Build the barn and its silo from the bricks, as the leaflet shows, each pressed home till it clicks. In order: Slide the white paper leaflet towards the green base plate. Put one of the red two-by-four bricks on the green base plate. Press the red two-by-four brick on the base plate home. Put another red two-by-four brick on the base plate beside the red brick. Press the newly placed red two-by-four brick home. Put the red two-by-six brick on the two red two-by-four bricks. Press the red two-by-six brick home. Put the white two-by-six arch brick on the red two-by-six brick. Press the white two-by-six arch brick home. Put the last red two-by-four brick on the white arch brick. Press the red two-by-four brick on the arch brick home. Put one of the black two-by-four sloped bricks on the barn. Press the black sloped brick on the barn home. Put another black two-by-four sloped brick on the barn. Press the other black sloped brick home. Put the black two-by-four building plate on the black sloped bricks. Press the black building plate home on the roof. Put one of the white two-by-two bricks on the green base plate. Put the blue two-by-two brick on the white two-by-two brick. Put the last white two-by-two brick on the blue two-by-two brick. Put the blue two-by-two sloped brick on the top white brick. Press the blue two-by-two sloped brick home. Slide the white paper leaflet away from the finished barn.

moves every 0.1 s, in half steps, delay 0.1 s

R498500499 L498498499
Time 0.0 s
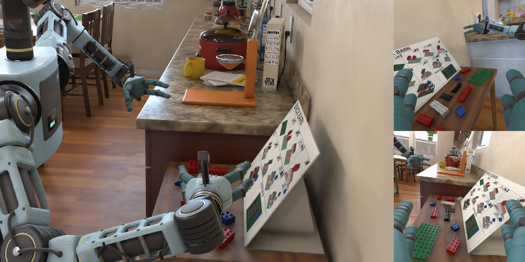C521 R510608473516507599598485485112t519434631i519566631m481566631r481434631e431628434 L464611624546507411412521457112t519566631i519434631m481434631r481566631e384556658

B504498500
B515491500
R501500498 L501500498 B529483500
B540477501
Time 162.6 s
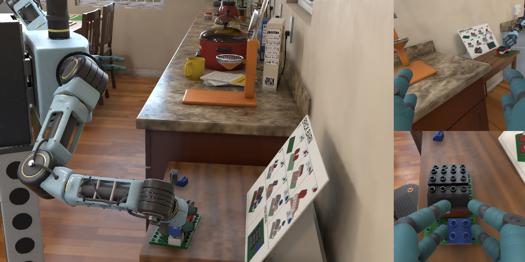C521 R491655511518564575597501477020t518482631i519518631m481521632r481479632e415624506 L420611711575507434434521428112t519566631i519434631m481434631r481566631e343550713

R500506503
R502508501m500477492r500523492
R500508500m500477491r500523491
R500508500
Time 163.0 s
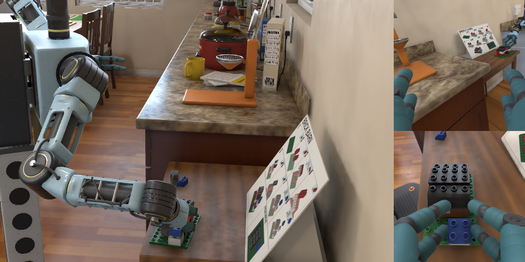C521 R491656511516564575598501479020t518482631i519518631m481521632r481479632e415624506 L420611711575507434434521428112t519566631i519434631m481434631r481566631e343550713

R499508502m500476491r500524491
R500510503
R500514503m500475490r500525490
R500518503
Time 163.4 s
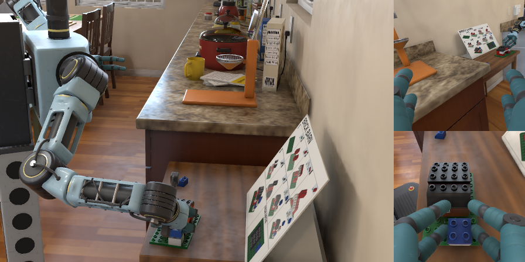C521 R491657511516564575598500479020t518482631i519518631m481521632r481479632e416625506 L420611711575507434434521428112t519566631i519434631m481434631r481566631e343550713

hold
Rt500494500i500506500m500480491r500520491
R500504503t500487500i500512500m500487493r500513493e497494497
R502496501m500488494r500511494
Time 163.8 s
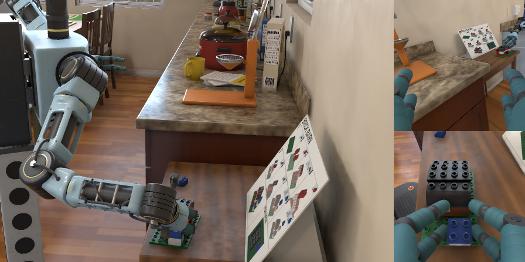C521 R491657511516565575598500479030t518476631i519523631m481522631r481480631e415625506 L420611711575507434434521428112t519566631i519434631m481434631r481566631e343550713

R500494500m500490495r500509495
Rm500491496r500507496
Rm500493497r500506497
Rm500495498r500505498
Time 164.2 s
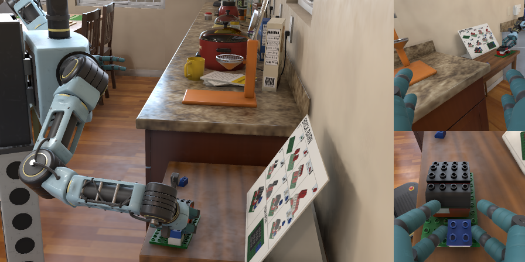C521 R491657511516564575598501479045t518469631i519530631m481521629r481478629e415624506 L420611711575507434434521428112t519566631i519434631m481434631r481566631e343550713

R500498500m500497499r500504499
Rm500498500r500502499
Rm500499500r500501500
Rm500501501r500499500
Rm500503501r500498501
Rm500504501r500497501
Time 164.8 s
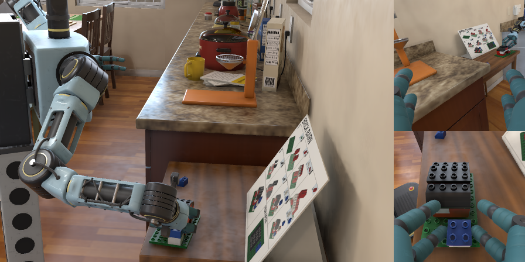C521 R491657511516564575598501479045t518469631i519530631m481523630r481476629e415624506 L420611711575507434434521428112t519566631i519434631m481434631r481566631e343550713

Rm500505501r500495501
Rm500506501r500494501
hold
Rr500497501
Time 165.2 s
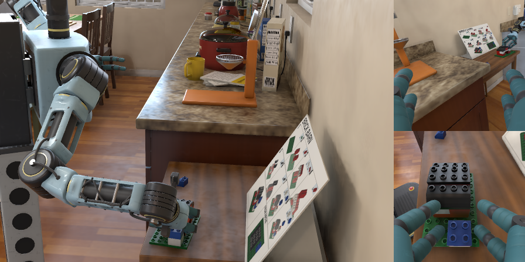C521 R491657511516564575598501479045t518469631i519530631m481529631r481471631e415624506 L420611711575507434434521428112t519566631i519434631m481434631r481566631e343550713

hold
hold
R500488500
R500474500
R502450501
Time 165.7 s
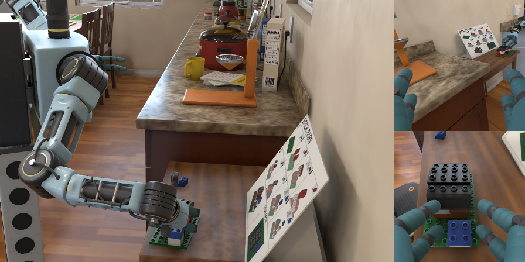C521 R491655511516564575598501479045t518469631i519530631m481530631r481469631e415623505 L420611711575507434434521428112t519566631i519434631m481434631r481566631e343550713

R503434505e497480485
R516428521500506500500e499482486
R534436541500512500500e503490490
R557452567500518500500e508504499
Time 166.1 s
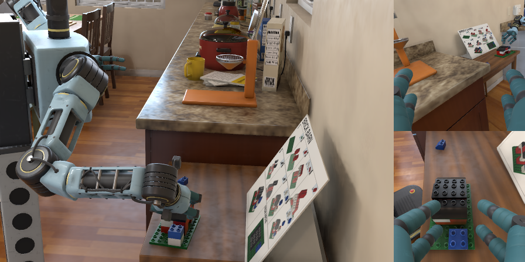C521 R493644514518565574597501476045t518469631i519530631m481530631r481469631e415621503 L420611711575507434434521428112t519566631i519434631m481434631r481566631e343550713

R571466586501524498500e515512504
R581474600501528498500
R586478603501532498500
R586478606501532498500
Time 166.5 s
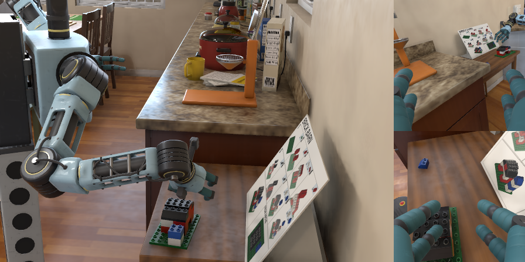C521 R506640529528565570593501462045t518469631i519530631m481530631r481470631e418623504 L420611711575507434434521428112t519566631i519434631m481434631r481566631e343550713

R586480606503532497500
R586482606503532497500
R588484605503534497500
R588484605501534496500
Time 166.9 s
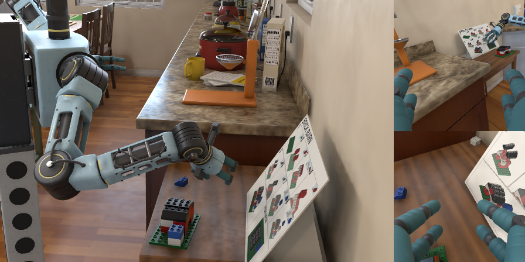C521 R521637546540565564585501447045t518469631i519530631m481530631r481470631e427623503 L420611711575507434434521428112t519566631i519434631m481434631r481566631e343550713

R588484605501534496500
R586486606501532496500
R586486606501532496500e602462492
R588488608501532498500e614454500
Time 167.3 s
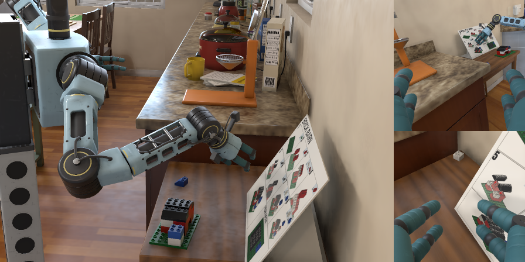C521 R536635564551565556573501432045t518469631i519530631m481530631r481470631e441620502 L420611711575507434434521428112t519566631i519434631m481434631r481566631e343550713

R588490608501532498500e622454514
R589492606503534497500e621478542
R589492603501534496500e614512575
R589492603501534496500
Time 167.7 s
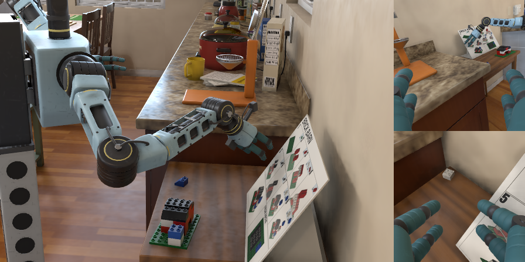C521 R551634581561565545559501420045t518469631i519530631m481530631r481470631e461615507 L421611711575507434434521428112t519566631i519434631m481434631r481566631e343550713

R588492608500532497500
R590494612500532497500
R588494613500532497500
R588496613500532497500
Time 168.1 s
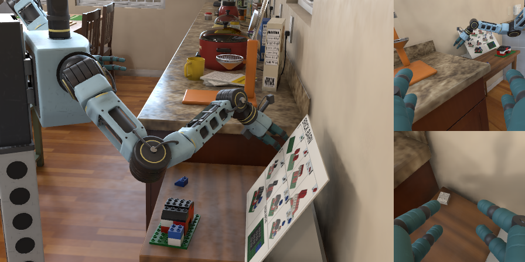C521 R567634598568565534544501410045t518469631i519530631m481530631r481470631e477623530 L421611711575507434434521428112t519566631i519434631m481434631r481566631e343550712

R584498609498532496500
R574508599498528496500
R560520582498524496500
R540542556500516497500
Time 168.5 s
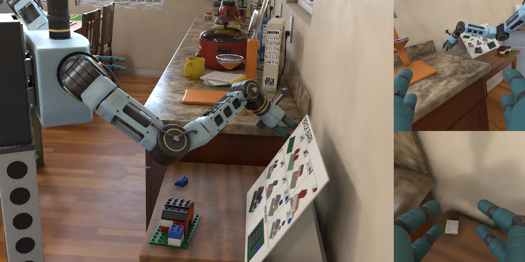C521 R580635614573565522528500404045t518469631i519530631m481530631r481470631e486621553 L420611711575507434434521428112t519566631i519434631m481434631r481566631e343550712

R522562530500510497500
R508576512e490512518
R502578501
R498566499
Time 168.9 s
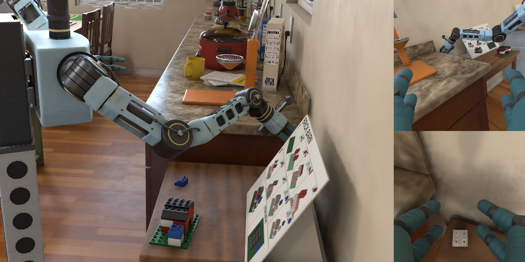C521 R583646619574564518524500403045t518469631i519530631m481530631r481470631e485622559 L420611711575507434434521428112t519566631i519434631m481434631r481566631e343550712

R497548497
R497528497
hold
R500504497
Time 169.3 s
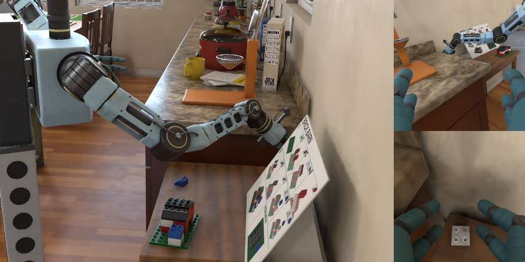C521 R583652619575564518524500403045t518469631i519530631m481530631r481470631e484624559 L420611711575507434434521428112t519566631i519434631m481434631r481566631e343550712

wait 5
R498498496
hold
hold
hold
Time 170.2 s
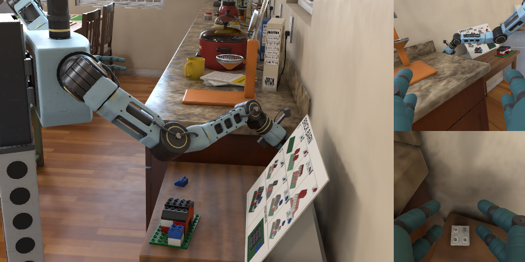C521 R583652618575564518524500403045t518469631i519530631m481530631r481470631e484624559 L420611711575507434434521428112t519566631i519434631m481434631r481566631e343550712

R498512496500502500500
R499526494
R499544494502504501500
R500554497
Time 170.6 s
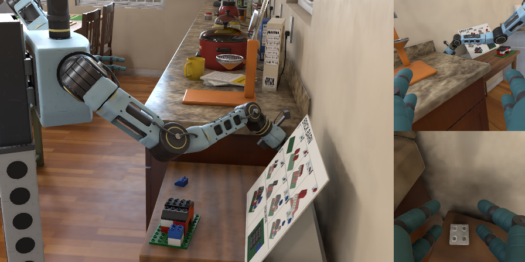C521 R583656618575564517523500403045t518469631i519530631m481530631r481470631e483625559 L420611711575507434434521428112t519566631i519434631m481434631r481566631e343550712

R500550497
R498538499t500506500i500494500m500494500r500506500
R497522497t500505500i500496500m500497500r500504500
Rt500507498i500489498m500489498r500511498
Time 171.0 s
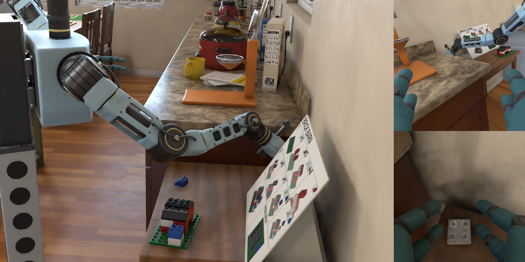C521 R583663618575564517522500402038t518473631i519527631m481527631r481473631e482626561 L420611711575507434434521428112t519566631i519434631m481434631r481566631e343550712

Rt500505500i500495500m500496500r500505500
R500500497t500505500i500495500m500495500r500505500
Ri500496501m500502501r500499501
Rt500501500i500498500m500498500r500502500
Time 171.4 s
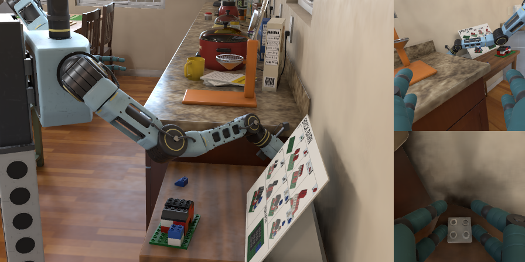C521 R583664618575564517522500402026t518479631i519521631m481523631r481477631e482626561 L420611711575507434434521428112t519566631i519434631m481434631r481566631e343550712

Rt500509497i500486495m500485495r500515495
R498498499t500516493i500476488m500473489r500527488
R498488499t500518492i500473486m500470486r500530485
R498476499t500509496i500485492m500473488r500527488
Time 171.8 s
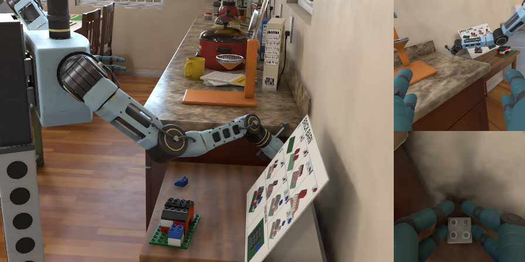C521 R583663618575564517522500402000t519491626i519503624m481521630r481480630e482626561 L420611711575507434434521428112t519566631i519434631m481434631r481566631e343550712

R500462497t500500501i500499500m500479492r500521492
R500458497t500493503i500509504m500489497r500511497
R500466497t500489504i500516506m500497499r500503499e508490494
Rt500492504i500515507m500496501r500502501e507492495
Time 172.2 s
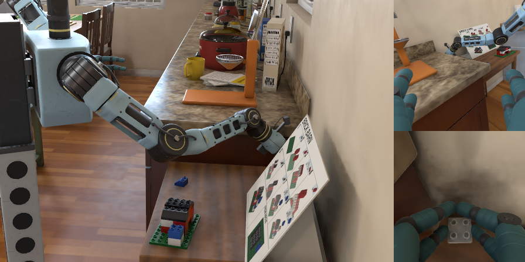C521 R583657618575564517522500402007t519485629i519509627m481522631r481479631e483625560 L420611711575507434434521428112t519566631i519434631m481434631r481566631e343550712

Ri500510504r500503500
R498498499i500504502m500494500r500505500
Rm500493499r500506500
Rr500507500
